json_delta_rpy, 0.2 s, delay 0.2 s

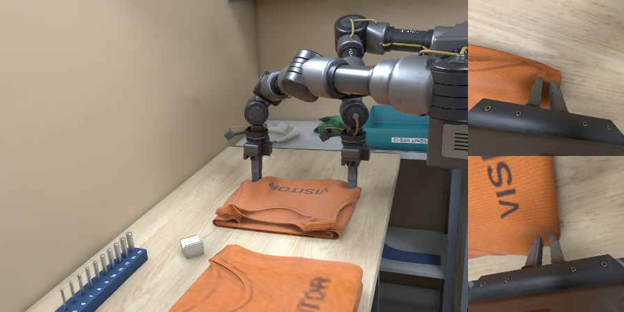R 368 -37 933, 1 2 -100, 20 -98 -1, 15. L 653 15 933, 6 2 -100, 20 -98 0, 15. Base. Camera -76 1183 1470, 54 -78 -32, -84 -54 -8

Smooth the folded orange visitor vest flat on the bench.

{"right": {"position": {"x": 0.2, "y": -0.2, "z": 5.5}}, "left": {"position": {"x": 0.1, "y": 0.1, "z": 5.6}}}
